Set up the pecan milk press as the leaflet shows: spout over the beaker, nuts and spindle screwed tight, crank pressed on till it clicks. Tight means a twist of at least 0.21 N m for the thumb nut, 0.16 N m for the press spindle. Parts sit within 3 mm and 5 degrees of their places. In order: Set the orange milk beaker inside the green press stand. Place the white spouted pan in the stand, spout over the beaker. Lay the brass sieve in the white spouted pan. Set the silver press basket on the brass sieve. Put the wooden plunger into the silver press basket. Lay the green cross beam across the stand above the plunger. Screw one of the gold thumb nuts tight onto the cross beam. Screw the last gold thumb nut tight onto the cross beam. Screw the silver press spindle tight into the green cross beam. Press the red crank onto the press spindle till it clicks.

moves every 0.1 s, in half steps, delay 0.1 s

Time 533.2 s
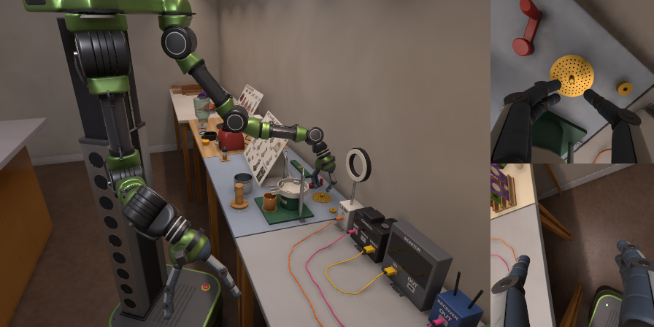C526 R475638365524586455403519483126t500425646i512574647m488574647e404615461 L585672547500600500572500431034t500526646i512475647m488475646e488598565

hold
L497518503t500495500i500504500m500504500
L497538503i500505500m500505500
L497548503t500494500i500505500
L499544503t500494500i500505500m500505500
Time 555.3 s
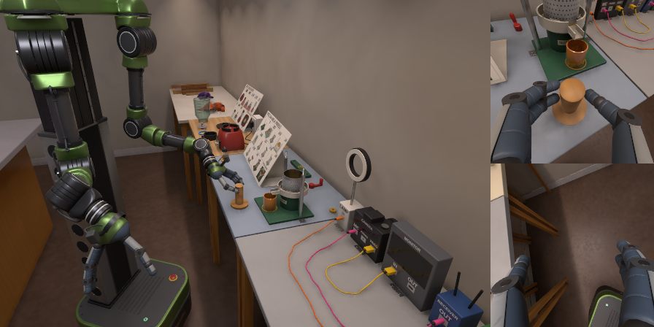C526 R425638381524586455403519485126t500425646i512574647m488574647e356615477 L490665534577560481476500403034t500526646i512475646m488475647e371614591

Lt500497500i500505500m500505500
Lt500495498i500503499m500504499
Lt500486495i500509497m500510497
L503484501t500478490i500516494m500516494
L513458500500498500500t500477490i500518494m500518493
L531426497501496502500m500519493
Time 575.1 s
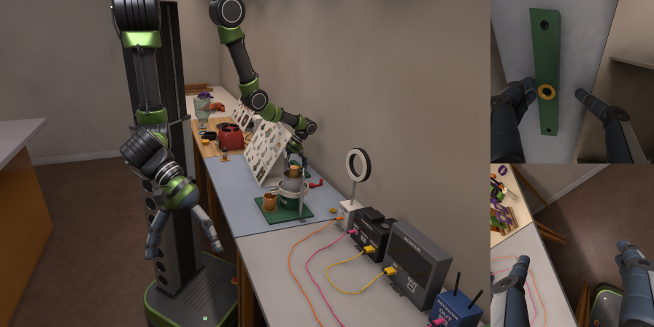C526 R466611374512586450402519510126t500425646i512574647m488574647e423588485 L563682618504600501404504474057t500511646i512436647m488437647e508583593

Lt500494500
Lt500492496i500508501m500508501
Lt500498500i500503500m500503500
Li500504500m500504500
Lt500495498i500505501m500505501
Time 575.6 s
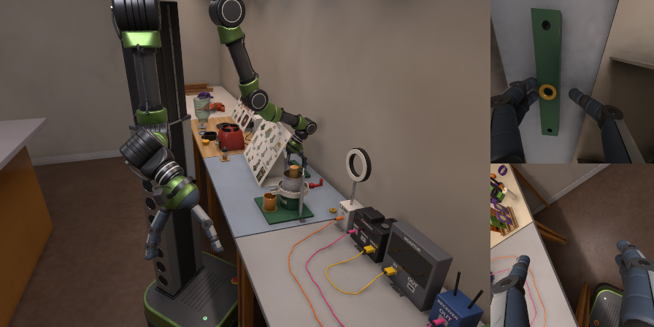C526 R466611374512586450402519510126t500425646i512574647m488574647e423588485 L563682618504600501404504474047t500505645i512440647m488441647e508583593

Lt500482489i500518502m500518502
Lt500472479i500529500m500529500
Lt500477482i500528499m500529499
Lt500481487i500525497m500526497
hold
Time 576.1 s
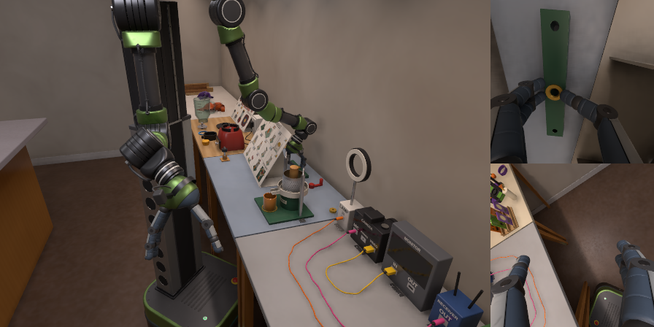C526 R466611374512586450402519510126t500425646i512574647m488574647e423588485 L563682618504600501404504474022t500491638i512452648m488453648e508583593

Lt500480486i500525497
Lt500480485i500526497m500526496
Lt500479484
hold
hold
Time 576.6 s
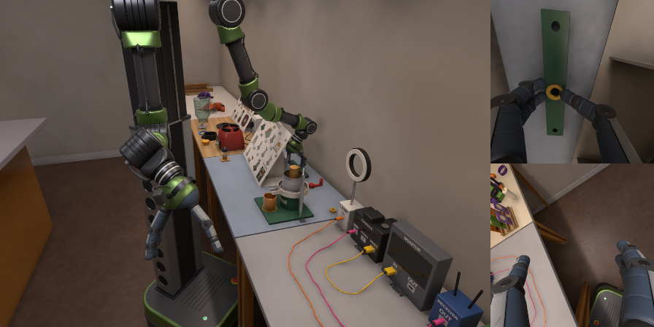C526 R466611374512586450402519510126t500425646i512574647m488574647e423588485 L563682618504600501404504474021t500491639i512453648m488453648e508583593

hold
hold
hold
L497504500t500479482
hold
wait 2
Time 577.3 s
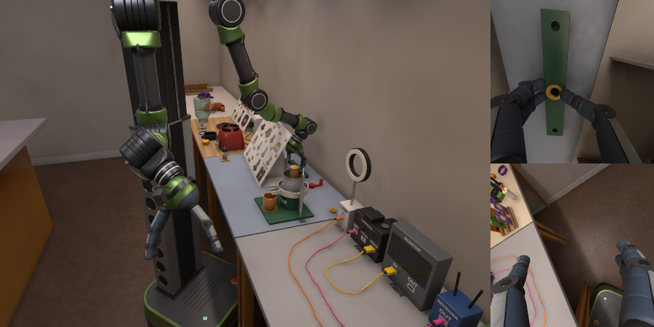C526 R466611374512586450402519510126t500425646i512574647m488574647e423588485 L563682618504600501404505474021t500491639i512452648m488452648e508583593

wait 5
Lt500478482m500527497
L497506500
hold
hold
L496506501
hold
hold
Lt500478481
hold
hold
hold
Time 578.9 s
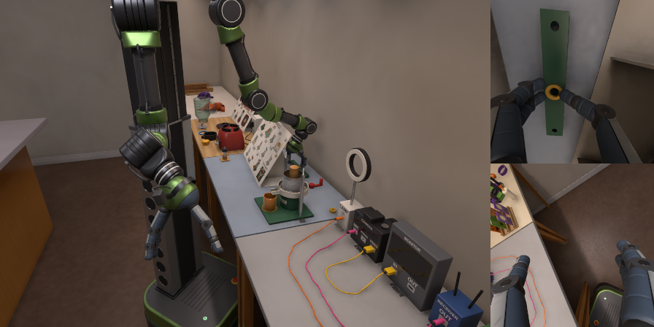C526 R466611374512586450402519510126t500425646i512574647m488574647e423588485 L563682618505600501404505474021t500490639i512452648m488452648e508583593

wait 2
L490504497500500503500
L483502497497500507500
L477500494498500511500
L471498493496500512500
L470498492496500512500
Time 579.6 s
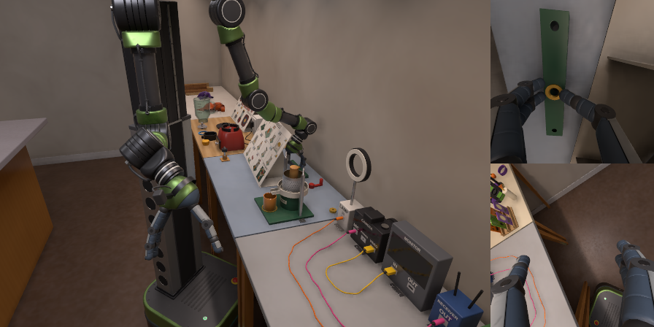C526 R466611374512586450402519510126t500425646i512574647m488574647e423588485 L562682617501600500403501474021t500490639i512452648m488452648e508583593

L473498492497500510500
L481498494t500477480i500527497
L488498496
L493498497500500503500
hold
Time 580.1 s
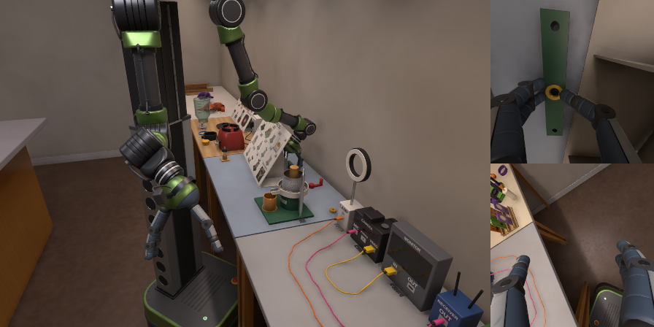C526 R466610374512586450402519510126t500425646i512574647m488574647e423588485 L557681616496600499404496474021t500491639i512452648m488452648e507583593

hold
hold
L501498502t500487490i500514499m500514499
L505494504t500499500i500500501m500500501
L508488504t500501500i500498500m500498500
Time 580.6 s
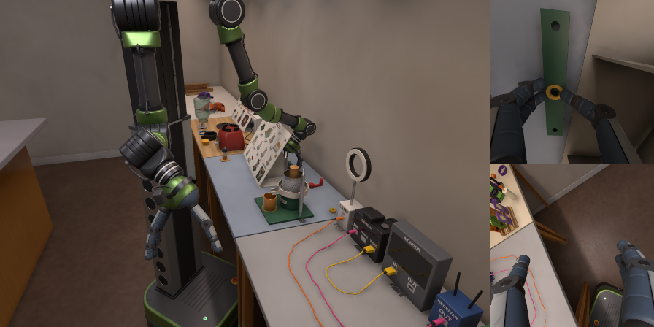C526 R466611374512586450402519510126t500425646i512574647m488574647e423588485 L557681616496600499404495474022t500491640i512452648m488452648e508583593

L511482505t500503500i500497500m500497500
L513480505501500494500t500513502i500493499m500493499
L517480507504500488500t500525504i500494499m500494499
L520486508504500485500t500532505i500498499m500498499
L522492507504500488500t500530504i500502500m500502500
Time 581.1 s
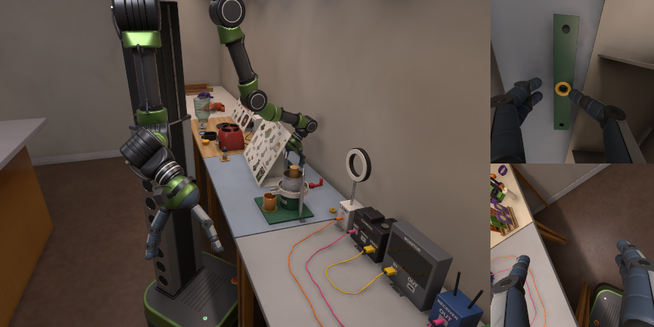C526 R466610374512586450402519510126t500425646i512574647m488574647e423588485 L561678617500600500403500474051t500514643i512446647m488446647e506584592

L518496505503500490500i500504500m500504500
Lt500510501i500505500m500506500
Li500506499m500506499
Lt500502500i500507500m500507500
Li500507500m500507500
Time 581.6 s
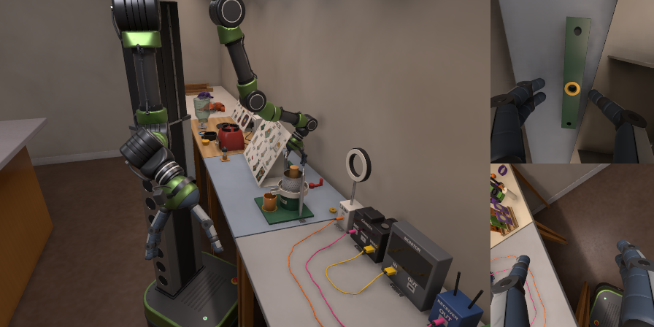C526 R466611374512586450402519510126t500425646i512574647m488574647e423588485 L563677618504600501404504474062t500534646i512454647m488455647e506584592

Li500507500m500507500
Li500507500m500507500
Li500507500m500507500
Li500507500m500507500
hold
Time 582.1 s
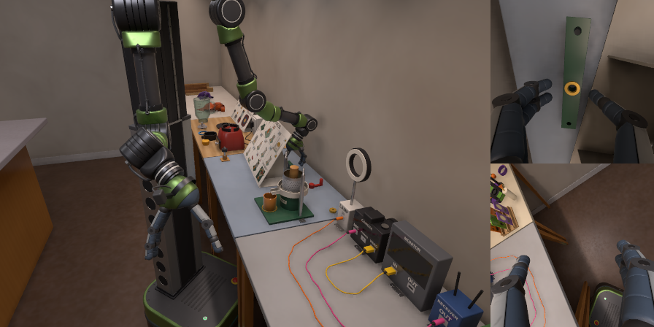C526 R466611374512586450402519510126t500425646i512574647m488574647e423588485 L563677618504600501404504474052t500534646i512465647m488465647e506584592

hold
Lm500501500
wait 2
L497510500t500495500i500505500m500505500
L497522500498498501500
L497526500t500495500i500505500m500505500
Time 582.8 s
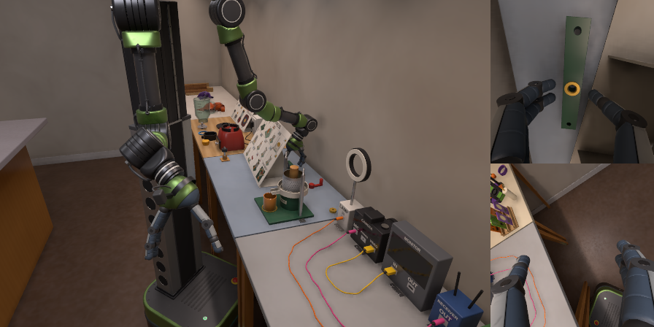C526 R466611374512586450402519510126t500425646i512574647m488574647e423588485 L563679618504600501404504474044t500531646i512469647m488470647e507584593

L498524501t500495500i500505500m500505500
L497518500t500495500i500505500m500505500
L497512500t500495500i500506500m500505500
Lt500495500i500505500m500505500
Lt500495500i500506500m500505500
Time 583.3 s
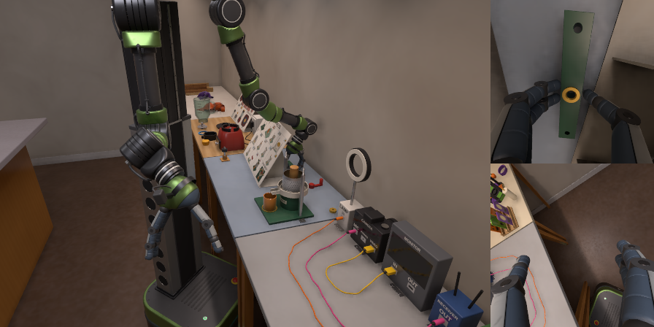C526 R466611374512586450402519510126t500425646i512574647m488574647e423588485 L563683618504600501404504473031t500524646i512476647m488476647e509583594

Lt500495500i500500499m500500499
Lt500487495i500511496m500510496
Lt500475488i500521492m500521492
Lt500467481i500530488m500530488
L502486496500504497500
L507466485501510494500i500530488
